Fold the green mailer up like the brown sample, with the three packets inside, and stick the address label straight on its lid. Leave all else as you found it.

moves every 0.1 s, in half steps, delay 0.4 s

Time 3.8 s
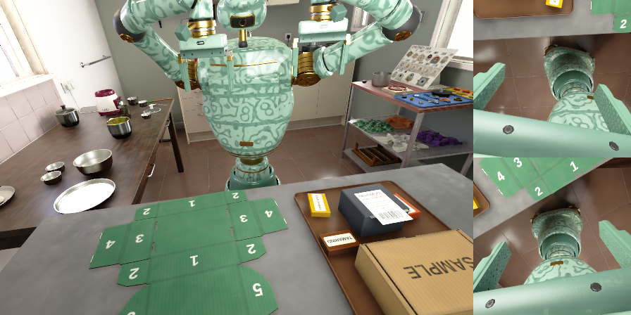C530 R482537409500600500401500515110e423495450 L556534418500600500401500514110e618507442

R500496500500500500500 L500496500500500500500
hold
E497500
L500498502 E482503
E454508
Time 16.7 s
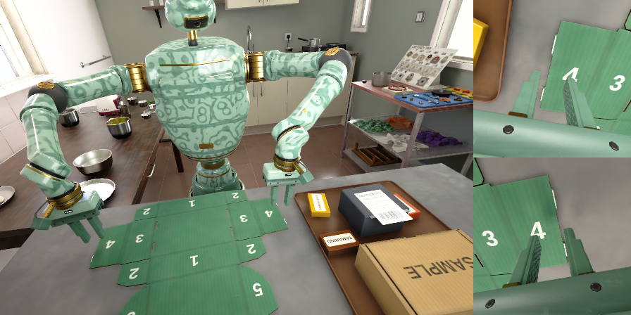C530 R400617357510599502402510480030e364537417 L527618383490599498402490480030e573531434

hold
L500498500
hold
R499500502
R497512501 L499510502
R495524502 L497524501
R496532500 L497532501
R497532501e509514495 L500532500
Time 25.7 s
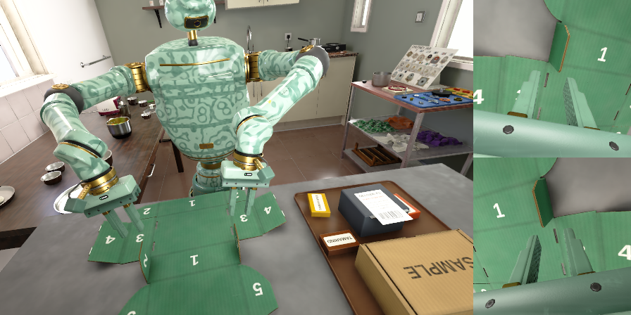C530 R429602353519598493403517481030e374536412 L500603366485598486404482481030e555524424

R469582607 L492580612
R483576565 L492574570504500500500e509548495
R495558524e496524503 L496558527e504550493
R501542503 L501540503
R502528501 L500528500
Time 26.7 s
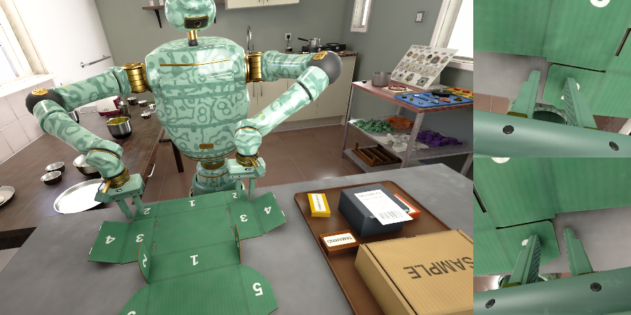C530 R415625387510600501402510481030e354542423 L501625404490600498402490480030e563532427

R512502508 L487504503
R521500512 L479498505
R521494512 L479494505
R510488507 L491488500
R509474504 L492474498
R513462504 L487462498
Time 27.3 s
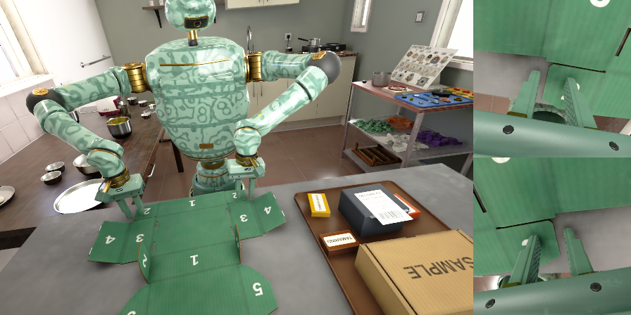C530 R415625387509600501402509481030e354542423 L501625404491600498402491480030e563532426

R523452507 L477450497
R534446508 L467444495
R548450511 L454448493
R547462510501500494500 L454460493499500506500
R504482502503500481500 L496482500496500518500
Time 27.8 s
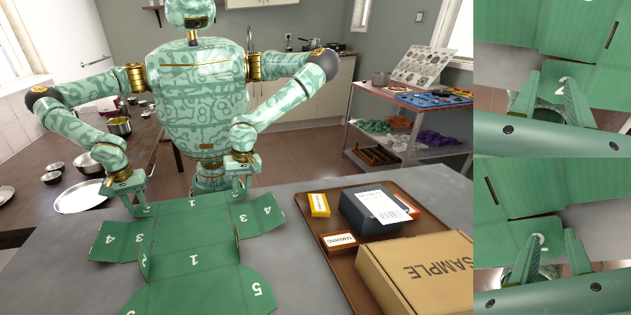C530 R417621388509600502402509481031e355540423 L498621404491600498402491480031e561529426

R457504492507500468500 L545502509493500532500
R443526490508500457500 L561526512490500542500
R457544492508498453500 L548544511490502547500
R479548497508500457500 L521548503490502542500
R501536498506500465500 L497536496492500534500
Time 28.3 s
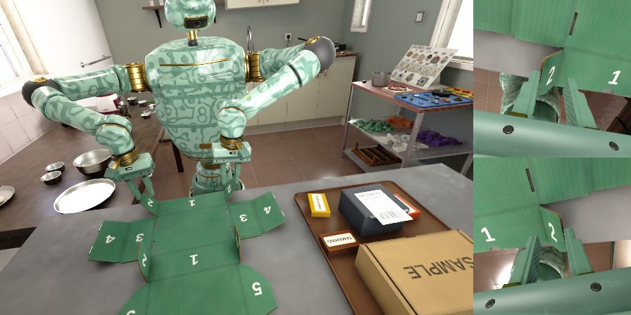C530 R422611389516599503403517481030e351537425 L493611403484599497403483480030e566526430

R522510504503500479500 L476510495497500521500
R538486508501500489500 L463484493497500510500
R545462509 L457462492498500504500
R544452511e512476484 L456452494
R552458512500500504500e521472475 L446458491502500496500
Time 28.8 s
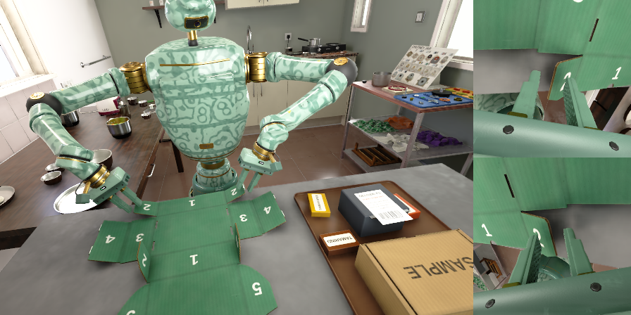C530 R416620388548587510414549483030e343548434 L500619404452587491414451483030e582541443

R560472514498500508500e528476469 L438472490503500495500
R566494515498500508500 L432492489502500492500
R567510513498500508500 L433510487502500492500e429488445
R558528513498500508500 L443530490503500490500
R547540510498500508500 L454542493502500492500
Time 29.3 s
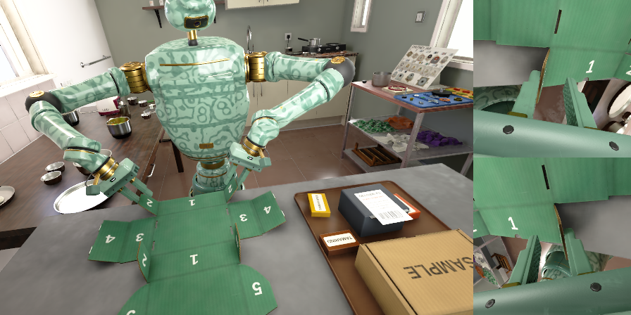C530 R427612390551585510416552484030e346545430 L489611402449585490416448484030e577538437

R532548507 L469546496500500496500
R520546505499500502500 L479546497
R510530503 L490530497
R500508500499500502500 L500508500499500497500
R486474497498500508500 L516472504502500492500
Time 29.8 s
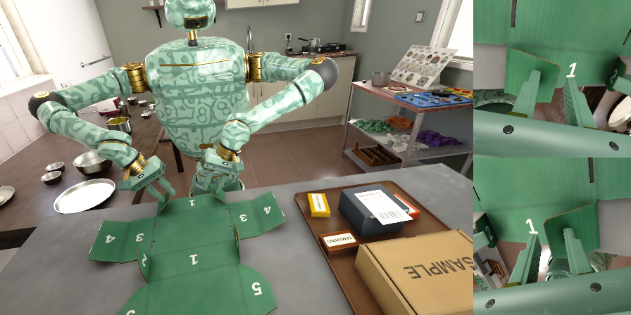C530 R442616393544589509412545483030e357545421 L473615399456590492412455483030e560536424

R467442495497500514500 L534440508503500486500
R446420491497500519500 L554418513503498481500
R435420492494494521540 L562420515504500478500
R442432496485466522540 L545434500505500480500
R458448504480436519540e494458508 L516450481504500482500
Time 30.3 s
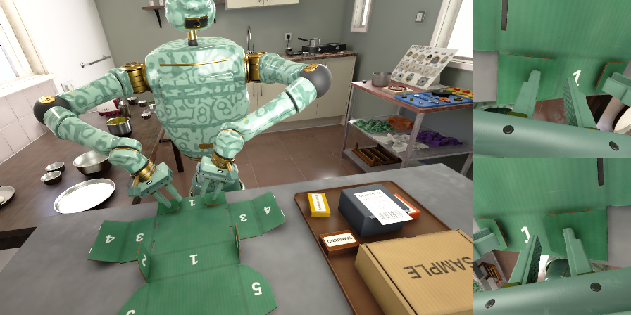C530 R444620394541591508411541482030e360546420 L472620399459591492411459483030e556538422

R476470504479420514520 L478476445504500482500
R488488501481414511500 L448504412504500482540
R495502497485414508500 L434534398504500478540
R497502496486414506500 L437554402503500475540
R499502497484414505500 L446578420503500477540
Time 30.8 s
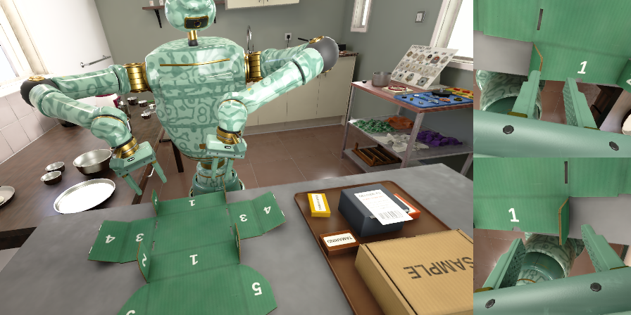C530 R431602392524597504412523459082e355533423 L483602399475597495405474481030e559522426

R497504496485414504500 L458594441503500481500
R497512496487414505500 L476582468501500489500
R497522496487422505500 L493558488498500495500
R500542500490450502500 L501542498
R500558504 L502536501
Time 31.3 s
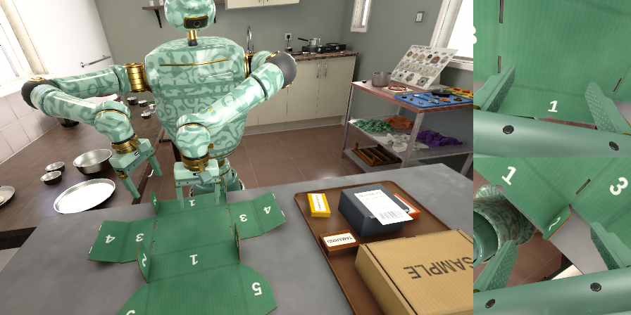C530 R429601392514599504467508406090e357535421 L468612375495600500402495481103e526531415

R498544504500498500500 L500528500
R500520500
hold
hold
hold
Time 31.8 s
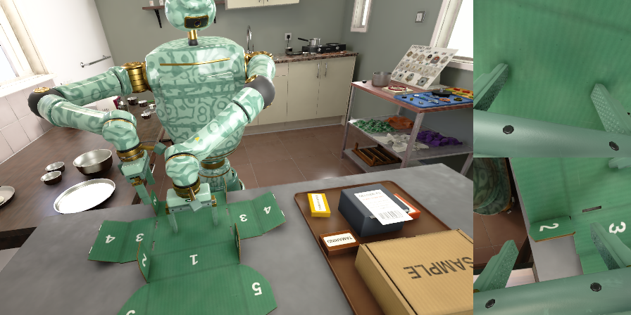C530 R429610392510599502520500402090e358542420 L465625371501600500402501481103e515543415

hold
R498500495
R497500492
L500528500
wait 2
R500516496
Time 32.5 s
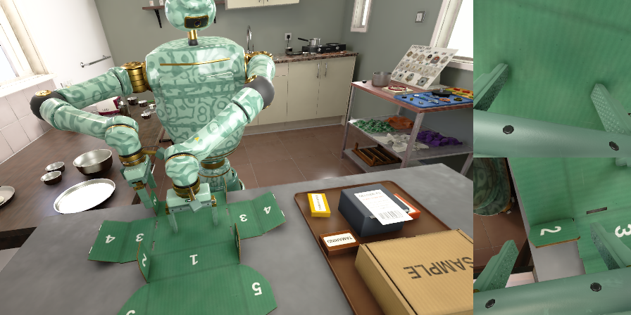C530 R428612392510599502519500402090e358544420 L465625371501600500402501481103e515543415

R500530491
R502526487
R502512483
R502502483
R502498483498502499500
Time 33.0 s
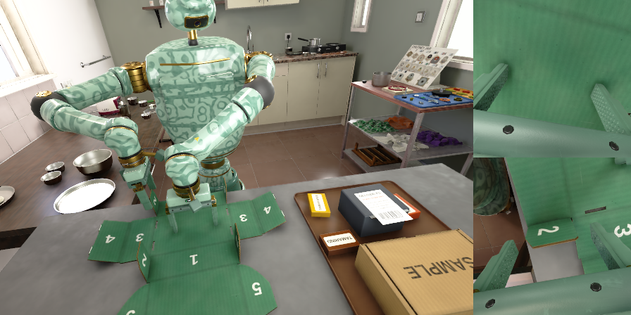C530 R428614391510599502519500402090e358544420 L465625371501600500402501481103e515543415

R504488484
R503480481496500498500
R503476477496500500500
R504478473496502500500
R507478468494502499500
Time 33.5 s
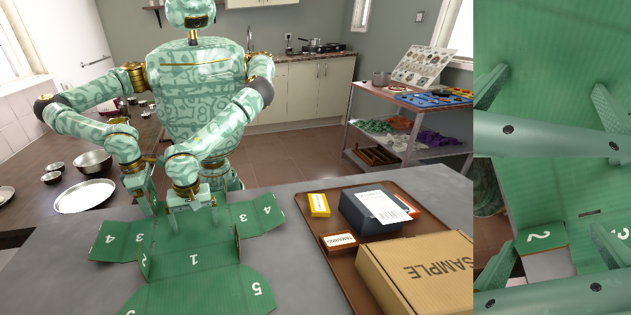C530 R429616388510599501519499402090e360546419 L465625371501600500402501481103e515543415

R507480463494500499500
R505484458494500499500
R507486454492502498500 L499528502
R507492450490502497500
R508500448489502499500
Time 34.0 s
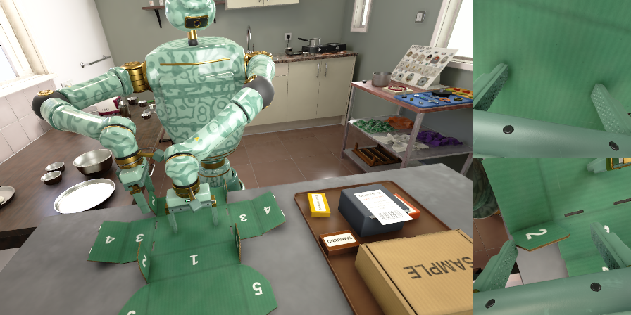C530 R430610383511599498519496402091e361544419 L465625371501600500402501481103e515543415

R508508448491502500500
R509516451491500500500
R508524457492500498500
R504530464
R503532472
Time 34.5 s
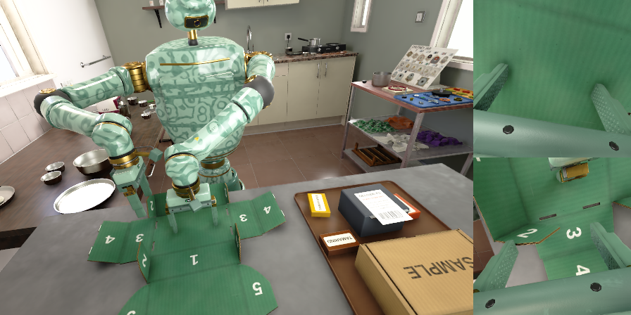C530 R432605373512599493518491402090e365542416 L465625371501600499402501481103e515543415

R501532480
R500530491
hold
hold
L499508502
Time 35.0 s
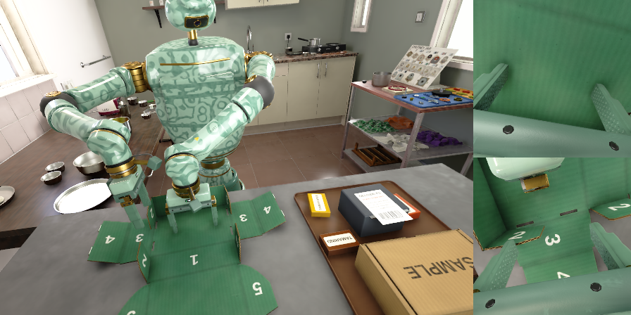C530 R434607364513599491517489402089e371544414 L465625371501600500402501481103e515543415

L496480503501506503460e512476499
L494436513498540508460
L492396525493576514460
L490402538490596515473
L486430542488600512500
L473454545486602511500
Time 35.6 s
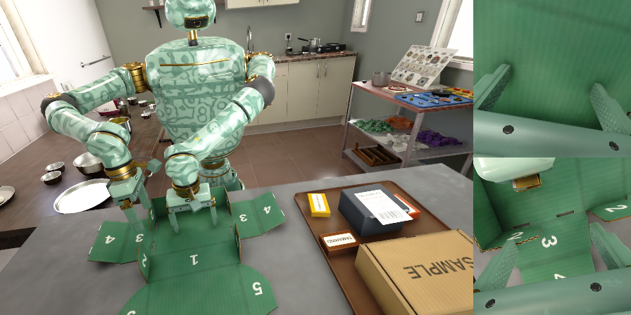C530 R434607363513599491517489402089e371545413 L465624371500600500402500482082e515541415

R496524503 L461464543483600512500e528504503
Re497504501 L438482534480598513500e501520498
L422504522479594512500
L423550511482572509500
L441588502488544507486
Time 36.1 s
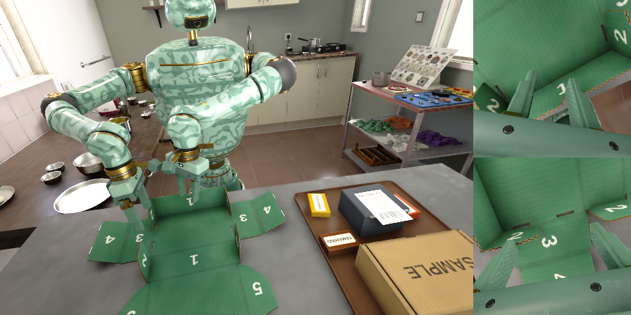C530 R434607363513599491517489402089e371544414 L461604380487599496419492558036e530532415

L469594500493520505500
L489578499
L500550500
R496520503497500501515 L500528500500500500478
R497500496501498503500 L501512498
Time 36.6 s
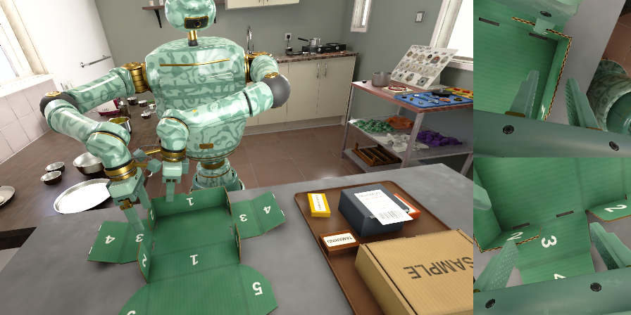C530 R434607363513599491517489402089e371544413 L444610386474596495478499597022e525544415

R502480487504496502500 L504512493
R508474448 L504522493
R515484411496500500500 L504530497
R521512399494500499500 L503532499
R520534405492500498500
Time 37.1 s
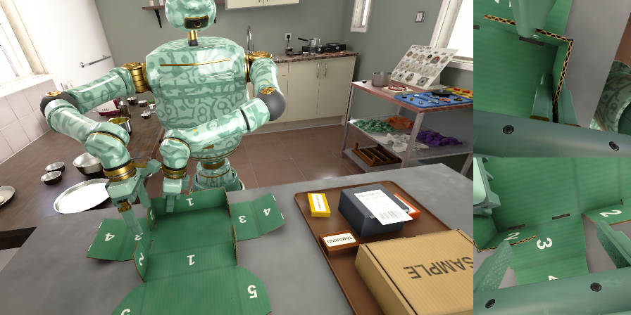C530 R434607363512599492517490402104e372543413 L443621386473596494482501598003e523552416

R513552437
R505556471
R500540491497502501500
hold
hold
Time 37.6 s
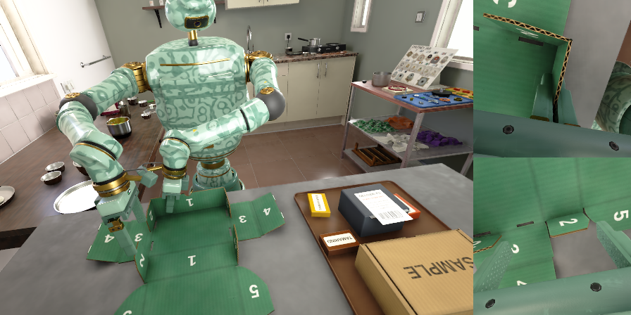C530 R438608342513599490518487403104e393547408 L443621386473596494482501598002e523552416

hold
hold
hold
R500504496
hold
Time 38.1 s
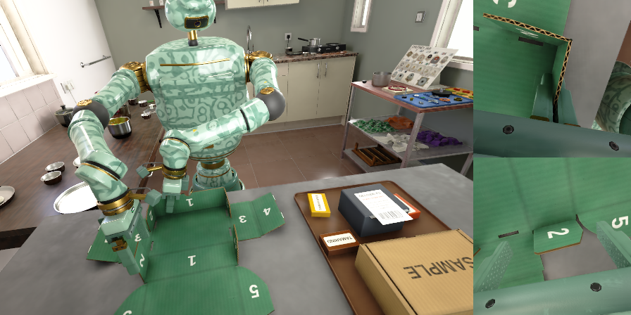C530 R438614341513598488518486403104e395550408 L443621386473596494482501598002e523552416

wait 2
R494516504504502500500
R486528511508504502500
R487526513
R493514514
R496504512503500499500
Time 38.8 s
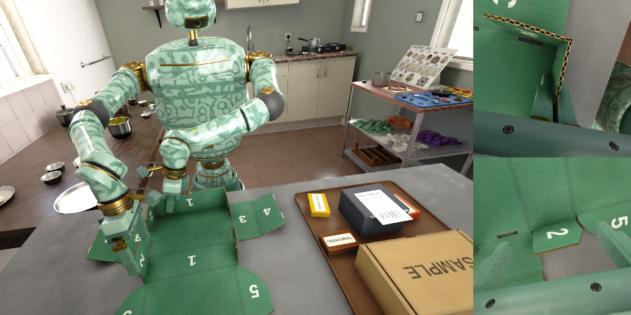C530 R438614340512598488518486403104e395550408 L443621386473596494482501598002e523552416

R497498510504500500500
R497492514508498502500
R497484519513498502500
R496480522517498502500
R496478527519498503500e506478496
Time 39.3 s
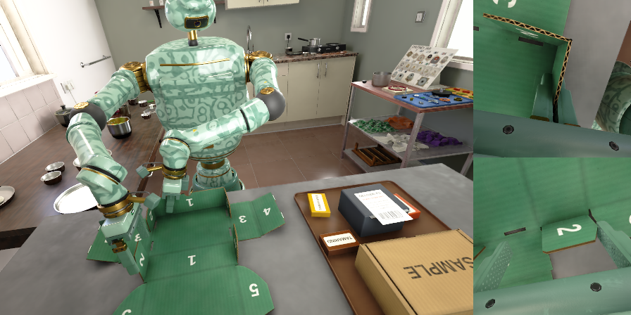C530 R436617344512599491516489402105e391552409 L443621386473596494482501598002e523552416

R495478529518496504500
R496480531518496504500
R496482531521498503500
R496486531521498503489
R495494533516498504500
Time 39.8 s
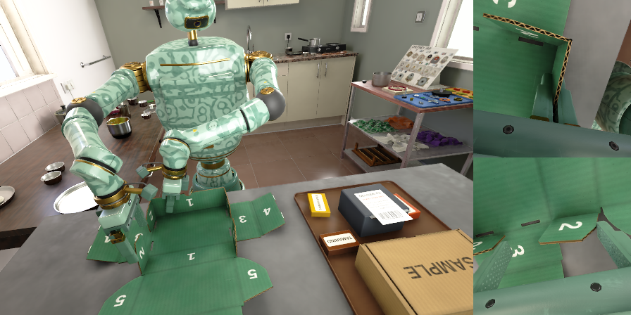C530 R435611348511599500516499401105e391548409 L443621386473596494482501598002e523552416

R493500532513498502480
R493510532
R494516530506498501490
R496524531502498501500
R495530529494500499500
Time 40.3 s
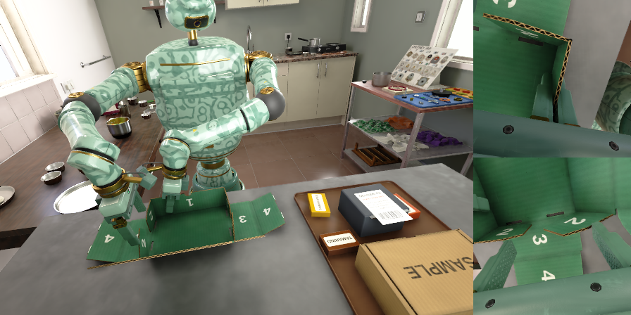C530 R434606356508599513518511402083e390544408 L443621386473596494482501598002e523552416

R495536524485504499500
R497538516481506497500
R498532508489504499500
hold
hold
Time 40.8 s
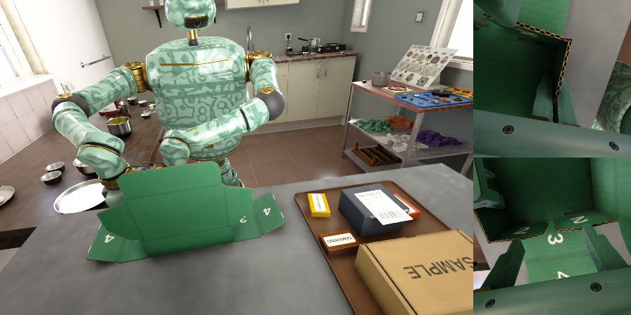C530 R433608364509599509518507402073e381545410 L443621386473596493482502598002e523552416

L503518499
L501504498500500500522
L501492498
L500476500
L500452500
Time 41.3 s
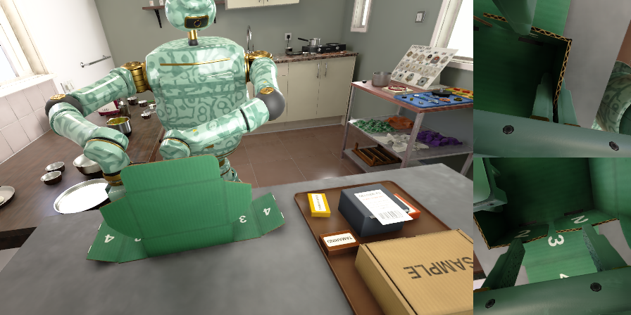C530 R433609365511599501516499401072e374546413 L443621386473596494482501598002e523552416

L504432500
L527416504505494498500e529436496
L555414510508484497476
L593438510511468496500
L625472508515454496500
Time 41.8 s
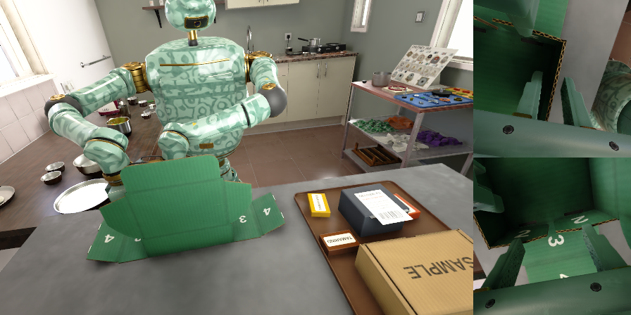C530 R433609365511599501516499401072e374546413 L443615386472596494482501598024e524549415

L641494503519438498500
L645504496521426497500
L643508490521420497500
L642510488522416500500
L642514483521414506500e592492559
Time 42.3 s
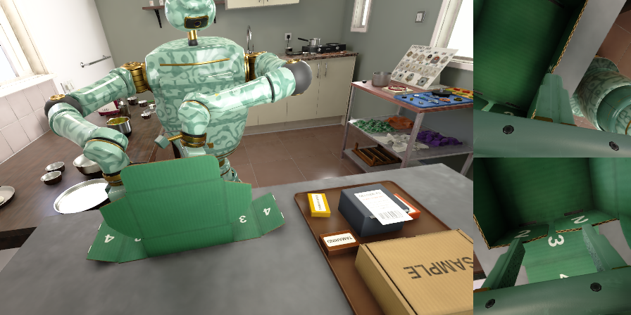C530 R433609365511599501516499401072e374546413 L464599388476597495457494590000e541535417

L640522482522416511500e587502563
L636530478519422516500e581518567
L630542477514430522500e576534571
L614558472505444531500
L596574469497458538500
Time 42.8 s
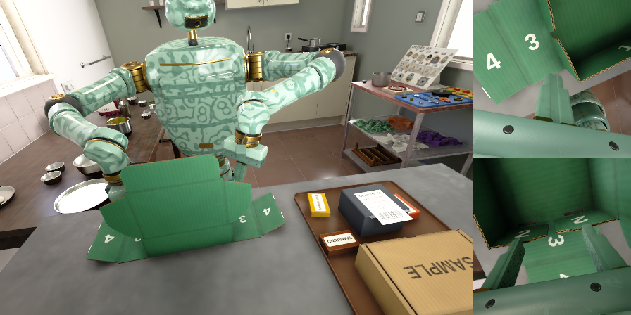C530 R433609365511599501516499401072e374546413 L505602386476597496407478529000e571531433

L557578475491476536500
L524572487489490530500
L503544495494498517500
hold
L496502498
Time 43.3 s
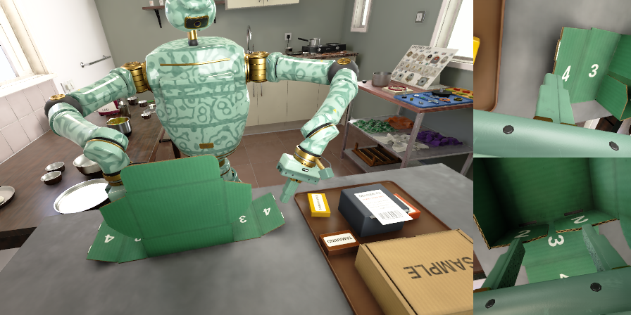C530 R433609365511599501516499401072e374546413 L530615380456589486413454485000e585541447

hold
L498502499
hold
L497502496
hold
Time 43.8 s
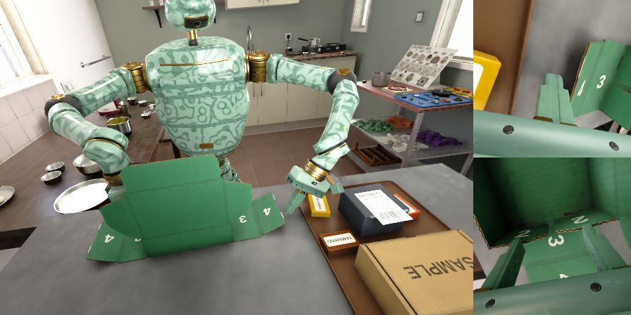C530 R433609365511599501516499401072e374546413 L531623379447583482418444485000e587549450

L497502496
hold
hold
hold
L477504493498500504500
L455500487
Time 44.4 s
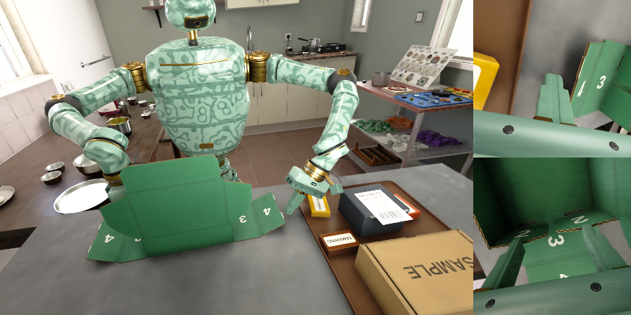C530 R433609365511599501516499401072e374546413 L531623379447583482418444485000e586550450

L453472486496498503500
L463440489494496499514e501466494
L463430489491494500500e504458497
L454440489489492499532
L439454488491492500500
L425464485492494498516
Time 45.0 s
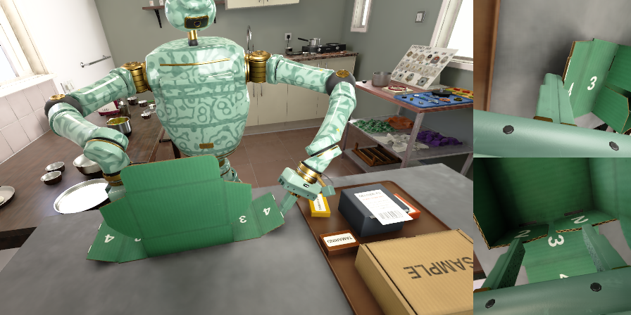C530 R433609365511599501516499401072e374546413 L524621377446582480419443486000e585550447

L416482485494496499500
L412496483494496499512
L418506486496496500500
L424514487496498500504
L436520489496498500500
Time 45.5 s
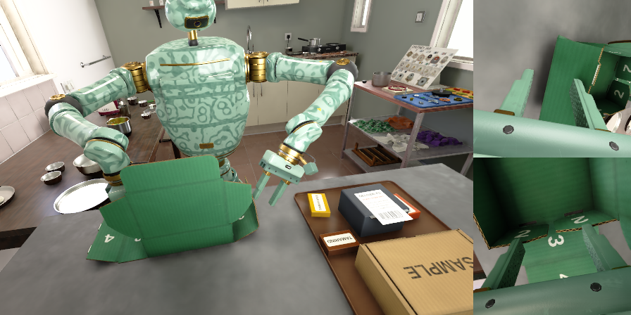C530 R433609365511599501516499401072e374546413 L511607374448580470419443485048e583541444

L449522490496498498500
L462522490498498490500e461498470
R497528505504500502497 L473526491498496481500e457492470
R497530505 L487530494494494471500e456490472
R497528505504500502500 L496530494491492464496e452490470
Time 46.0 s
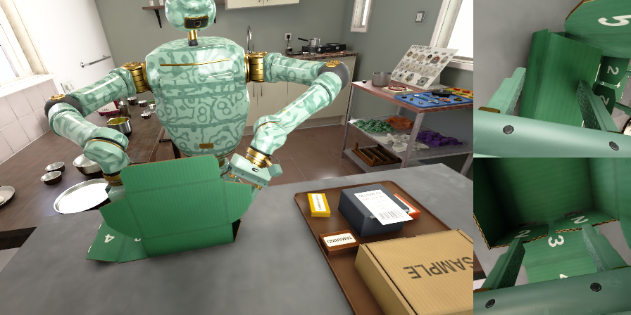C530 R433609365511599501516499401072e374546413 L491608371450579464420442486064e572540433

L504530496490492457500
R498528504 L509528495491492455496
L512522495489494454500
L515520496486496455496
L516516499484496461500
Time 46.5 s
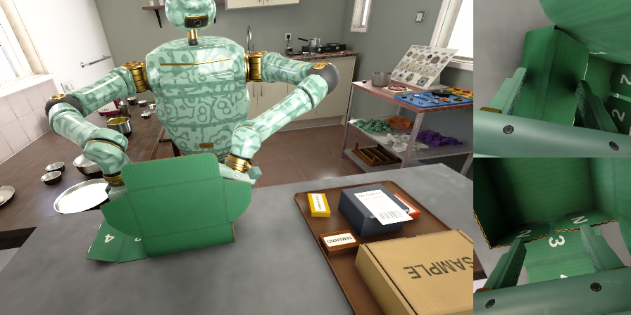C530 R433609365511599502516500401068e374546412 L485614369471585456409461484060e558538423

L516514499483498467496
L512520499490498479500
L505528498497500492496
L504534500
L504540500503500499496
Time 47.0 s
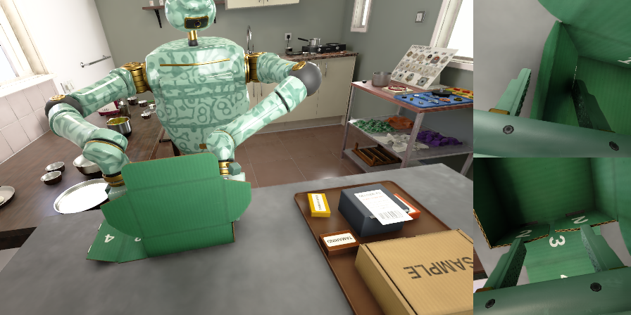C530 R433609365511599502516501401068e374546412 L489619369505583444402494483048e545537418

L505540498
L506538496498500499496e494518499
hold
L507532495492500498496
hold
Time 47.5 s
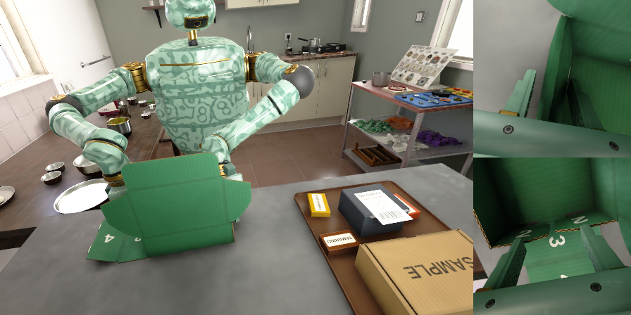C530 R433609365511599502516501401069e374546412 L489621369510582444401500483040e543538417

L509528495493500501496
hold
L509528495494500499496
hold
L511528496492498498496
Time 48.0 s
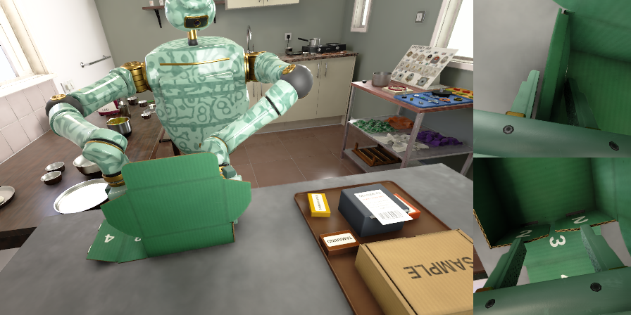C530 R433609365511599503516501401069e375546412 L489622369510583445401501483032e542538417

hold
L511528496493500496496
hold
L509528495492500498496
hold
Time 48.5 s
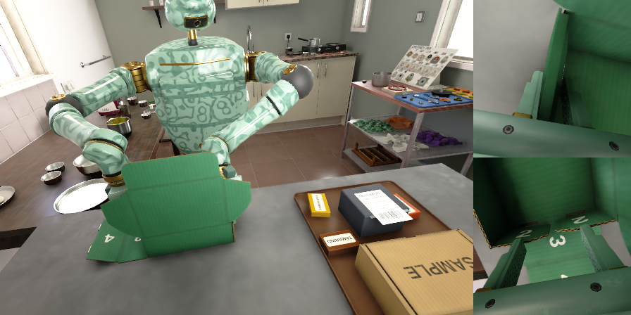C530 R433609365511599503516501401069e375546412 L489622369509583445401499483023e542538417

L509528495493500496505
hold
L507528495493500496505
hold
L507528495493502496505
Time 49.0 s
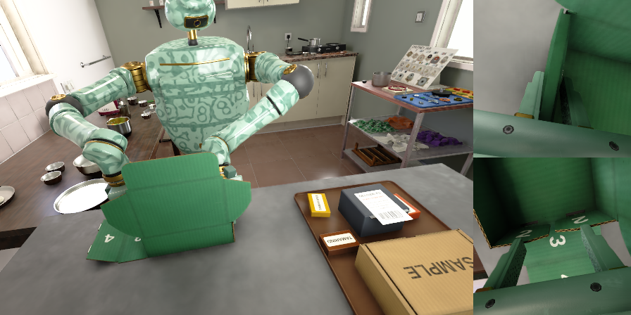C530 R433609365511599503515501401069e375546412 L489622369509583445402499482021e543538417

hold
L505528494493502496505
hold
L504528496493502496505
hold
